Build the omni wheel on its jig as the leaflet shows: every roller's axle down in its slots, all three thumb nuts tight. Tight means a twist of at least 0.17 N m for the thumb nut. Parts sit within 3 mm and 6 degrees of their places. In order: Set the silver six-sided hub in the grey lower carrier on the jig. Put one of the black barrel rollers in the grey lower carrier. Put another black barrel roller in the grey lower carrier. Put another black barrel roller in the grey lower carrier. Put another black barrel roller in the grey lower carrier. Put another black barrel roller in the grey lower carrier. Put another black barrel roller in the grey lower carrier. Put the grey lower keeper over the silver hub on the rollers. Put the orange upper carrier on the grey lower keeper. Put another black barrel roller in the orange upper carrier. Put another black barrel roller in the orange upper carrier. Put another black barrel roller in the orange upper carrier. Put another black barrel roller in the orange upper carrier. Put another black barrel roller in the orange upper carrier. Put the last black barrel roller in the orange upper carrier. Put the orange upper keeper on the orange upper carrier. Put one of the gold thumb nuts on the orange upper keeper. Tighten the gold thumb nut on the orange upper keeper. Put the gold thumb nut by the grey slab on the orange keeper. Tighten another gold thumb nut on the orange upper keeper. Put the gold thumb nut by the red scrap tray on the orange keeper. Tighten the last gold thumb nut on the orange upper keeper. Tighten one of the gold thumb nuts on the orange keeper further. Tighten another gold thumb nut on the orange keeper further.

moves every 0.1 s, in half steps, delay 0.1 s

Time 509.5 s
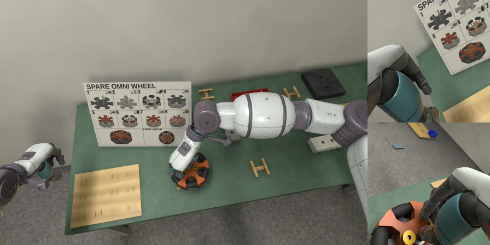C559 R494703317497600498427497431011t522540653i533570654m509572655e624645331 L391677310500600500513500401014t521466653i523418655m508446593e395628170

R497500501499522502500t502523492i498490497m500489495e520484498
R498500499499532502500t502524492i498490496
R498500499500540500500
R498498499500542500500t501524492
R498500499499542502500t502522492i498491496m499490495
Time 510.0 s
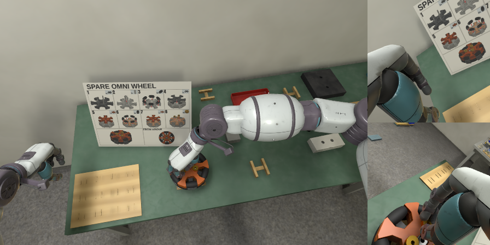C559 R494703317497600499412497453005t521543653i533568654m509570654e628641331 L391677310500600500513500401014t521466653i523418655m508446593e395628170

R498498499499542502500e520458494
R498498499499544502500
R498498499502544501500
R498498499502542501500
R498500499499542502500
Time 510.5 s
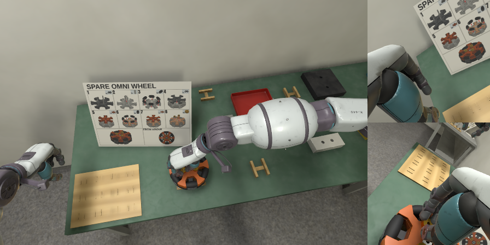C559 R494703317497600500401497490008t520541653i533568654m509571654e633631329 L391677310500600500513500401014t521466653i523418655m508446593e395628170

R498500499499542502500
R498500499502542501500t506524492i498491497
R498500499502540501500e491488499
R497500501500526500500
Rt507525492m499486494
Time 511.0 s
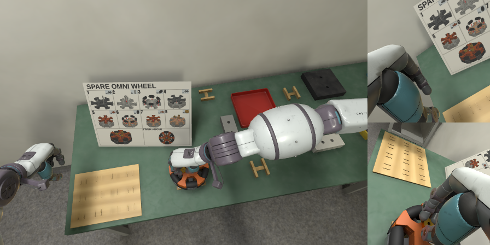C559 R494703317496600501404495526009t519541653i534568654m509573655e633626328 L391677310500600500513500401014t521466653i523418655m508446593e395628170

R499500502501504498500
R499500502
R500500500500498500500t509525491m498485493
hold
hold
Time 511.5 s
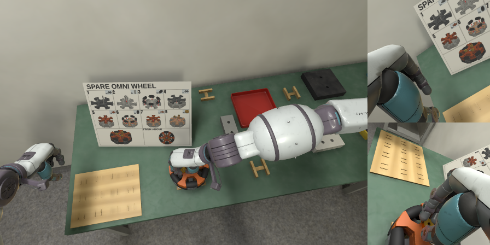C559 R494703316496600501404496527009t520541653i534567654m509573655e633626328 L391677310500600500513500401014t521466653i523418655m508446593e395628170

hold
Rt501522493m500484493
R499500502500506500500
R499502502500514500500
R499502502500516500500t499522492
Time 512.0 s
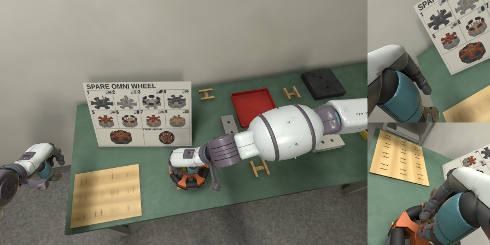C559 R494703316496600501405496530007t526542653i533567653m510574655e633626329 L391677310500600500513500401014t521466653i523418655m508446593e395628170

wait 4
Ri499494498m498483492
hold
hold
R501502503500488500500t499511497i499497499m499491496
R501502503500476500500t500499500i499500500m501500500e507492497 Le500500500
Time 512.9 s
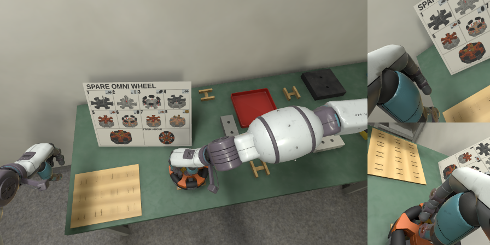C559 R494703316496600501406496535007t525542653i534566653m509574655e632626329 L391677310500600500513500401014t521466653i523418655m508446593e395628170

R501502503500482500500i500501500m501501500
R501502503500492500500
R500502504500494500500t499500500i500501500m500501500
R499502506499490502500t499499500
Rt499495500i500506500m499505500
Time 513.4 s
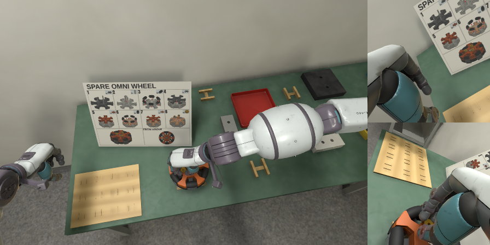C559 R494703316496600501403496522011t525540653i534568654m510576656e633625328 L391677310500600500513500401014t521466653i523418655m508446593e395628170

Rt497494499i501512500m499506499
Rt496494499i500513500m499504499
Rt497503500i499501501m500495499
Ri499498501
Ri500496500m500494499
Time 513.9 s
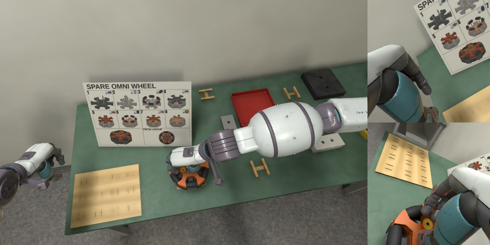C559 R494703317495600500402495519026t522534653i534580654m509579655e634626328 L391677310500600500513500401014t521466653i523418655m508446593e395628170

Rt500501500i500495500m500495500
Ri500494500m500495500
Ri500494500m500495500
Ri500494500m500500499
Rt500502500i500498500m500499500
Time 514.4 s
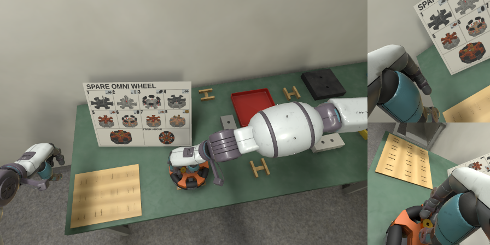C559 R494703317495600500402495519015t521536653i534572655m509571655e633626328 L391677310500600500513500401014t521466653i523418655m508446593e395628170

Rt501507499i499498499m500497499
Rt501511497i499497498m499495498
Ri499496498m499495498
Rt501509498
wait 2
Rt500510497i499495498m500495498
R500500500500502500500t501515496i498493498m500493497
R500500500501512498500t501516495
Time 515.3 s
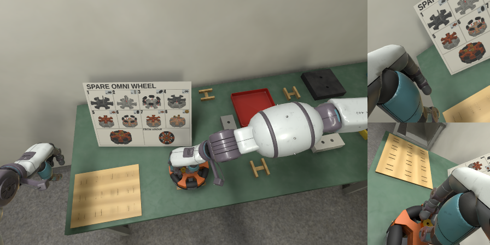C559 R494703317495600500402495519011t522539653i534570654m509570654e634626328 L391677310500600500513500401014t521466653i523418655m508446593e395628170

R500500500501526498500
R500502500500532500500m499492496e488500504
R499502502500532500500t501517495i499492497m499491496
R499500502500532500500t502520494i499492497m499489495
R499500502500532500500t503522493i498491496
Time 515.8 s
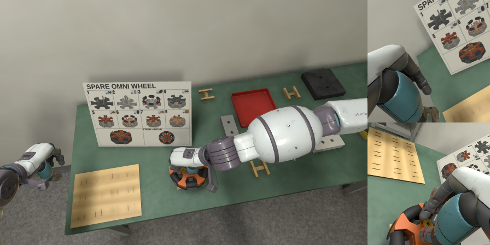C559 R494703317496600501408496539011t520539653i534569655m509571654e631626329 L391677310500600500513500401014t521466653i523418655m508446593e395628170

R499500502500520500500t504523493i498491496m500489495
hold
Rt506523493
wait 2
Rt506526491i497490496m498488494
R500500500500502500500t507530489i496488495m498486493
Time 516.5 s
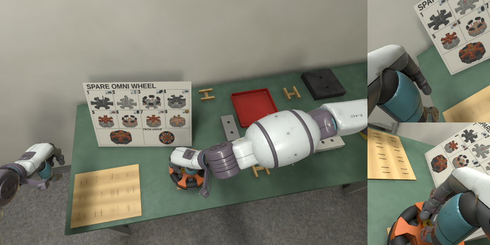C559 R494703317496600502415496553009t519539653i534568654m510570654e629627329 L391677310500600500513500401014t521466653i523418655m508446593e395628170

R500500500500510500500t507531488i497487495e493494500
R499500502500518500500m499486492
R499500502500522500500
R499500502501522498500
R499500502501514498500
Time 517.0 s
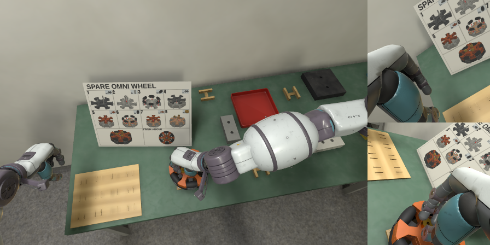C559 R494703317496600502423496563007t519541652i535568654m509569654e627627330 L391677310500600500513500401014t521466653i523418655m508446593e395628170

hold
R499500502t509530489m499485493
hold
hold
Rt510530488i496487494m499485492
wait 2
R499500502500512500500
R499500502500524500500e476494501
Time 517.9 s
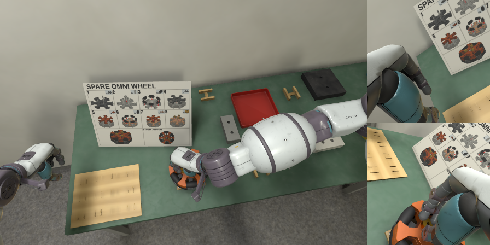C559 R494703317497600503425496566007t519541652i535567654m509570654e625627330 L391677310500600500513500401014t521466653i523418655m508446593e395628170

R499500502500530500500t511530488
R499500502500530500500
R499500502498528499500
R499502502498528499500
R499502502501530498500e464492501
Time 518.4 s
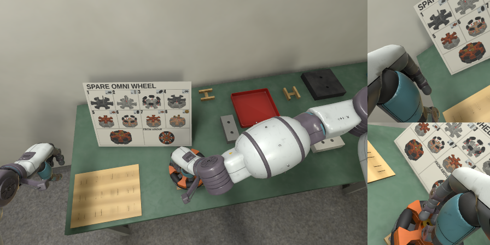C559 R494703317497600503445496583008t518540652i535567653m509570654e618627330 L391677310500600500513500401014t521466653i523418655m508446593e395628170

R499500502501528498500t513531488
R499502502501518498500
hold
R500500500500498500500
hold
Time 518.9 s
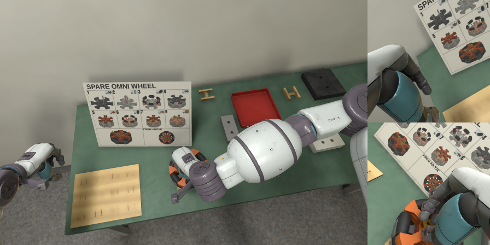C559 R494703317498600504458495591008t518540652i535567653m509570654e613626330 L391677310500600500513500401014t521466653i523418655m508446593e395628170

hold
hold
Rt514531488m498483492
R499500502500496500500t509519494i497492497m499490495
R499500502500484500500t501503499i499499499m500498499
R502500501500478500500t499500500i500501500m500501500
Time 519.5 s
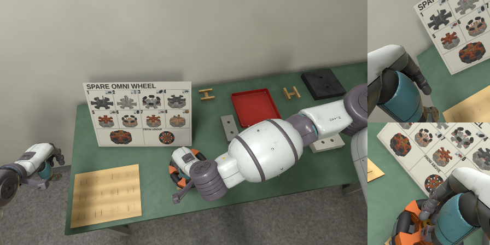C559 R494703317498600504455495589008t519540652i535567653m509570654e614626330 L391677310500600500513500401014t521466653i523418655m508446593e395628170

R502500501500486500500t499500500
Rm500501500
Rt500500499i500500499m500501500
Rt500497500i500504500m500504500
Rt502495500i501511500m500510500
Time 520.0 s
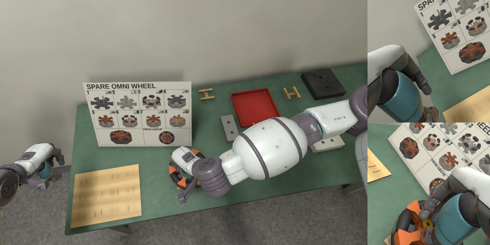C559 R494703317497600504446495584013t518537652i535570653m509573655e618627330 L391677310500600500513500401014t521466653i523418655m508446593e395628170

Ri499512501m500508500
Rt502499501i499506501m500504500
R498494499500498500500t501502501
R500480500500492500500i499499500e511484497
R504472500500482500500t501502500e528476494
